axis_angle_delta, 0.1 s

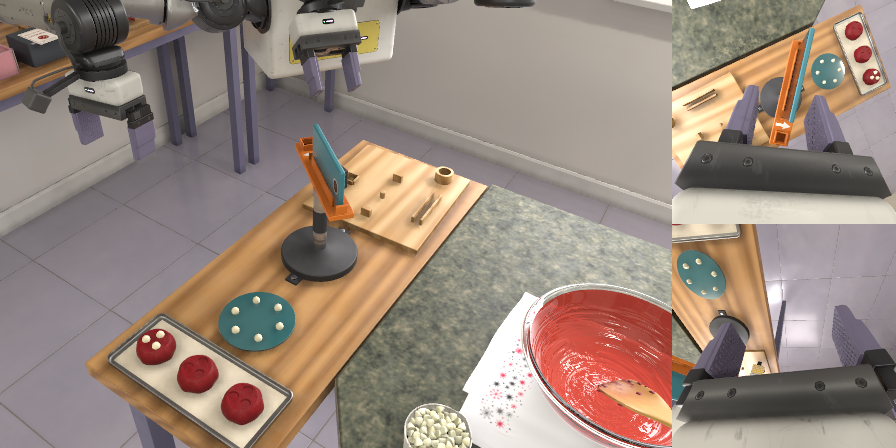R 363 -486 258, 10 -1 -100, -78 -62 -7, 94. L 429 -162 325, 65 -4 -76, -5 -100 1, 50. Camera 1171 -523 724, -69 35 -63, 42 91 4

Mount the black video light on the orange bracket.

right position: 0.0 0.0 0.0; rotation: -0.31 0.02 -0.95 0.1
left position: -3.8 2.2 -3.4; rotation: 0.06 0.54 0.84 4.2
